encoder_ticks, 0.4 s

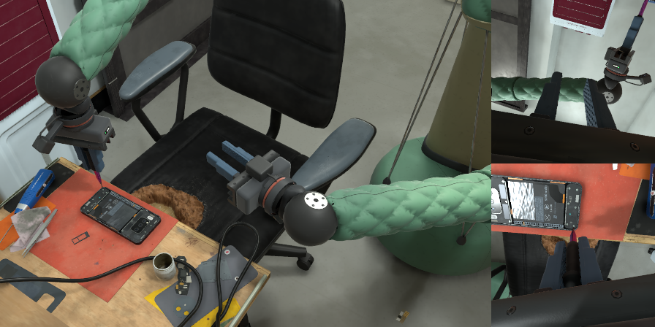R joints 96 48 -121 57 108 -69 166, 938 -628 94, 0 0 -100, 32 -95 -1, 15. L joints 50 -7 -45 59 114 -60 -79, 842 -376 180, -20 -98 0, 98 -20 0, 28. Torso joints 632. Camera 1323 -9 817, -56 -37 -74, -54 84 -1
3137,2599,670,2701,3281,1258,3939,15,2613,1972,1538,2723,3340,1367,1153,28,632

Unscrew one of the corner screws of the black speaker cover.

3127,2599,676,2696,3280,1261,3912,0,2613,1972,1538,2723,3340,1367,1153,28,632
